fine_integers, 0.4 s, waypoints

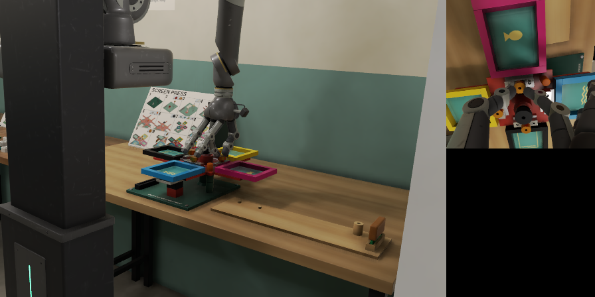R 535 49 938, 0 0 -100, -99 17 0, 14, tips 0 -21 176, 30 125 157, 0 16 178, -30 125 157. Base. Camera -595 -775 1267, 79 57 -22, 59 -80 5
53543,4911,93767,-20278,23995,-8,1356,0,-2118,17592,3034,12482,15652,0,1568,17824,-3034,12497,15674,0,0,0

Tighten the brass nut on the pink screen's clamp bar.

53639,5042,93687,-13488,28361,-4,0,0,-1318,17355,3034,11388,16527,0,851,17510,-3034,11318,16580,7,0,-3
